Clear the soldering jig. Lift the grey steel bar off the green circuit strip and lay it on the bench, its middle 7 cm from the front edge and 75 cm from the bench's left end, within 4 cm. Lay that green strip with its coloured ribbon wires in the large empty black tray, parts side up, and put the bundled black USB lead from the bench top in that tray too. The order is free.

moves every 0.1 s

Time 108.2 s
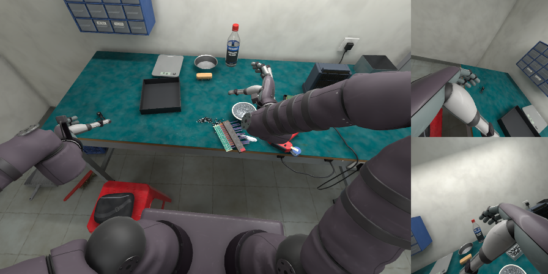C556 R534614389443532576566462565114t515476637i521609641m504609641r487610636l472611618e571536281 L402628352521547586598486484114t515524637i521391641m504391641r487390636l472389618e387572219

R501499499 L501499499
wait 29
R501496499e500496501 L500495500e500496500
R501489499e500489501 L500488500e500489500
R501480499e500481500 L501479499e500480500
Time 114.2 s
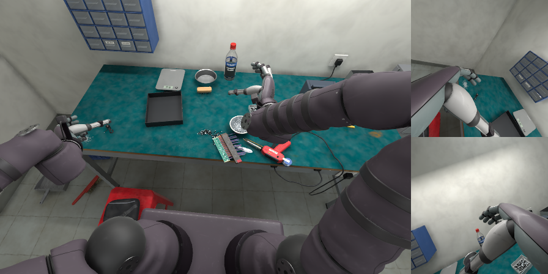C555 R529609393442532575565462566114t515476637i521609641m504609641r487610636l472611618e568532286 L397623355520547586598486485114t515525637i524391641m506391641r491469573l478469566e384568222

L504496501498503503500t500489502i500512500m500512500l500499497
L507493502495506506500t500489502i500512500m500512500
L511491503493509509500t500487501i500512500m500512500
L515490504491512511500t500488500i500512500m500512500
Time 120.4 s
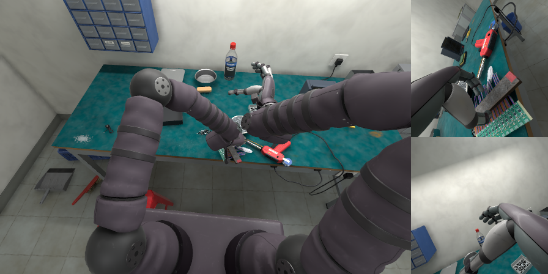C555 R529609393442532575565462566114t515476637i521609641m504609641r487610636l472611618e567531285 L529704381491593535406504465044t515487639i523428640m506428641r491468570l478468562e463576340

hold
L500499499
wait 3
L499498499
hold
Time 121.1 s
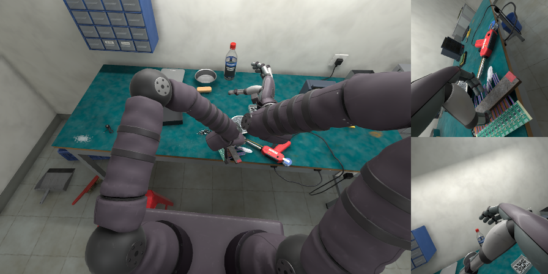C555 R529609393442532575565462566114t515476637i521609641m504609641r487610636l472611618e567532285 L529704381491593535406504465044t515487639i523428640m506428641r491468570l478468562e463576340

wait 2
L500499499
hold
L500501499
L500503499
L499505499
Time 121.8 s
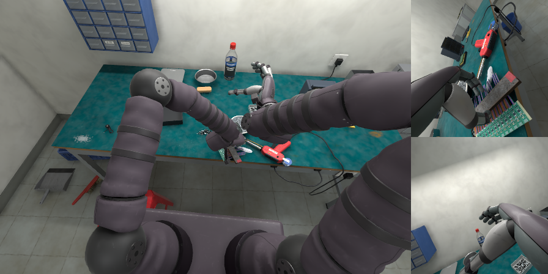C555 R529609393442532575565462566114t515476637i521609641m504609641r487610636l472611618e567532285 L529704381491593535406504465044t515487639i523428640m506428641r491468570l478468562e463576340

L499506499
L499506499
L500506499
L500505499
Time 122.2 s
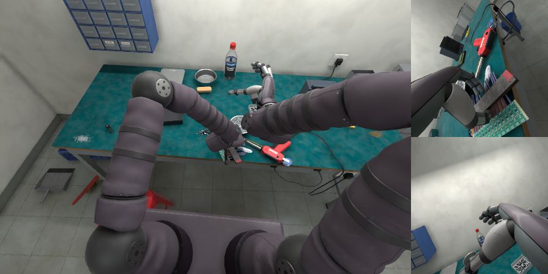C555 R529609393442532575565462566114t515476637i521609641m504609641r487610636l472611618e567532285 L529707381491593535406504465044t515487639i523428640m506428641r491468570l478468562e463578341

L500505499
L499499500t500500501
Lt501500501
hold
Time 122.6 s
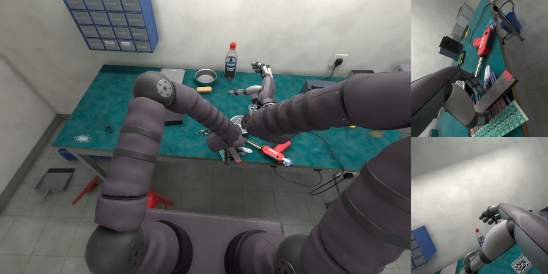C555 R529609393442532575565462566114t515476637i521609641m504609641r487610636l472611618e567532285 L529707381491593535406504465044t514488640i523428640m506428641r491468570l478468562e463578341

L499499499
Lt501500500
hold
hold
Lt501495500i500504500m500505500
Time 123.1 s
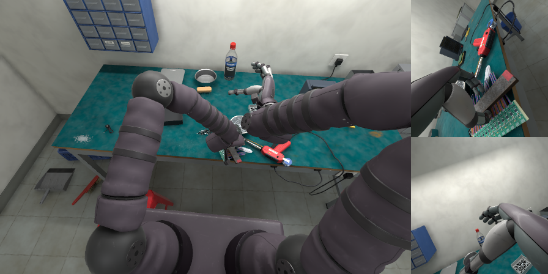C555 R529609393442532575565462566114t515476637i521609641m504609641r487610636l472611618e567531285 L529707381491593535406504465044t515487640i523428640m506428641r491468570l478468562e463578341

hold
Lt500495500i500504500m500505500
Lt500496500i500504500m500505500
Lt500501500i500504500m500505500
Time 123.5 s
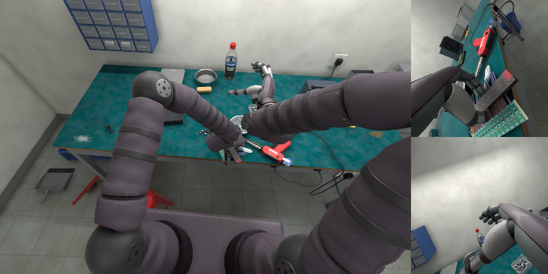C555 R529609393442532575565462566114t515476637i521609641m504609641r487610636l472611618e567532285 L529707381491593535406504465035t515484640i523433640m506435641r491468570l478468562e463578341

Li500504500m500505500
Li500504500m500505500
Li500504500m500505500
Li500504500m500505500
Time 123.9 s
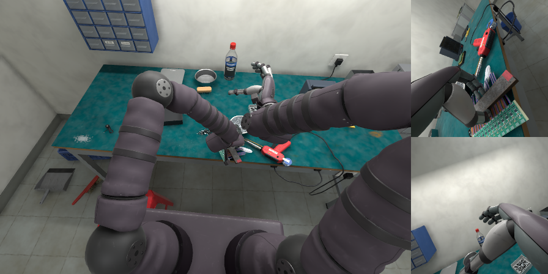C555 R529609393442532575565462566114t515476637i521609641m504609641r487610636l472611618e567532285 L529707381491593535406504465031t515485640i523438640m506441641r491468570l478468562e463578341

Li500504500m500500499
Li500504500
Lt500496500i501500500m500502499
Lt501484497i499506497m499509497r500500498l500500499
Lt502472493i498512495m499514494r500500496l500500497
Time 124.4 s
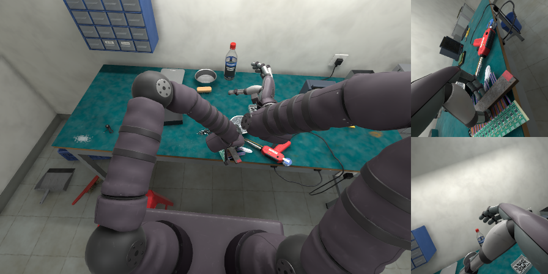C555 R529609393442532575565462566114t515476637i521609641m504609641r487610636l472611618e567532285 L529707381491593535406504465028t515484640i524441640m506442640r491468570l478468562e463578341

Lt503466490i497516493m499516492
Lt503467491r500500496l500500497
Lt503467491i497516494m500517493r500499496l500499497
Ll500499497
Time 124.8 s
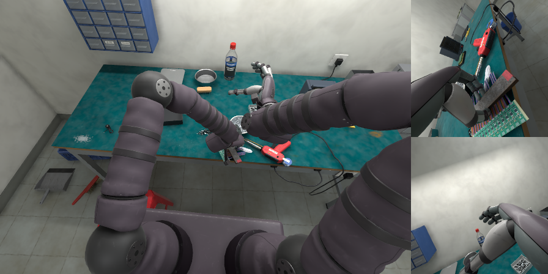C555 R529609393442532575565462566114t515476637i521609641m504609641r487610636l472611618e567532285 L529707381491593535406505465025t515483640i523442640m506443640r491467564l478468558e463578341

L500498499r500499497l500499497
L500493499r500499497l500499497
L500487499
L500481500r500499497l500499497
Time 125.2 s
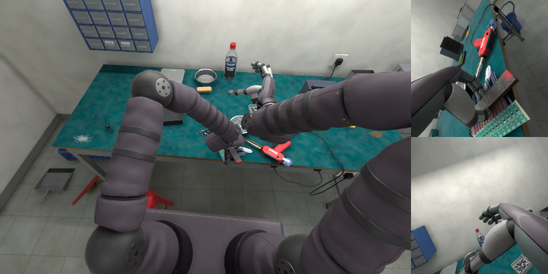C555 R529609393442532575565462566114t515476637i521609641m504609641r487610636l472611618e567531285 L529705381491593535406505465025t515482640i523442641m508443641r491466561l478466554e463577341

L500478499
L499478499m498517491r499499498l499499498
L499482499
L500488499t504473491i497522491m499508497r499498499l499499500
